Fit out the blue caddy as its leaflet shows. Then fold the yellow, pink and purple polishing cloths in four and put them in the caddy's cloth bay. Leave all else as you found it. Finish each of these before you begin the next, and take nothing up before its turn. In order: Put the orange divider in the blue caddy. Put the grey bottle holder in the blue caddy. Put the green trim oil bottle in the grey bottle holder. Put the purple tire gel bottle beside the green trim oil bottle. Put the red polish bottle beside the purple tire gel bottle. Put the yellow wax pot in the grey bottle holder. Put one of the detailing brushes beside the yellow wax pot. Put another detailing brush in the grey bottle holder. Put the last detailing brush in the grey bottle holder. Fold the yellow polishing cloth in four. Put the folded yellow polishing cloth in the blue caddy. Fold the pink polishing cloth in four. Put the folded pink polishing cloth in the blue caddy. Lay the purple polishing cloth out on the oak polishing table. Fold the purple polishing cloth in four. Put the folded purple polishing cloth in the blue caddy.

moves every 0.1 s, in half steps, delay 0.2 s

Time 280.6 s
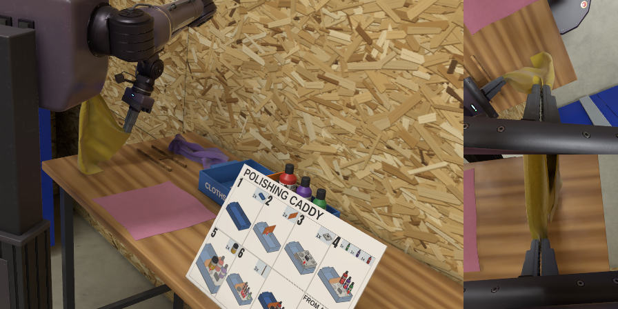C523 R428681709471593477439500579002e478571668 L403641691500600500401500486002e337538703

hold
hold
hold
hold
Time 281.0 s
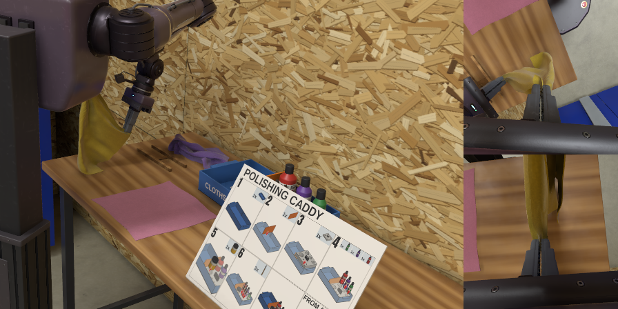C523 R428681709471593477439500579002e478571668 L403641691500600500401500486002e337538703

hold
hold
hold
R504492497502500498500 L501500494500502500500
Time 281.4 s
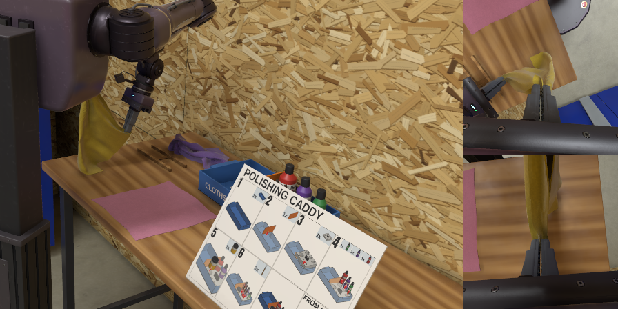C523 R428681709471593477439500579002e478571668 L403641691500600500401500486002e337538703

R510482497 L501502490500504500500
R516472496503500496500 L502504486500506500500
R520464495505500493500 L502504482500506500500
R526456497507500491500 L503506477500508500500
